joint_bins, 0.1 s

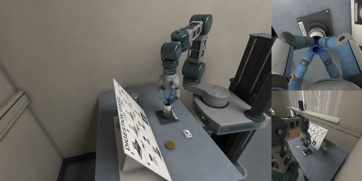R joints 55 -95 -4 115 -1 69 95, 383 55 131, 0 0 -100, 57 -82 0, 21, tips 0 -20 157, 19 0 157, 0 20 157, -21 0 157. Torso joints 513. Base. Camera 588 607 572, -5 -84 -54, -99 11 -7

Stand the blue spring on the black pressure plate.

128 128 128 128 128 128 128 11 128 128 128 128 128 128 128 128 128 128 128 128 128 128 128 128
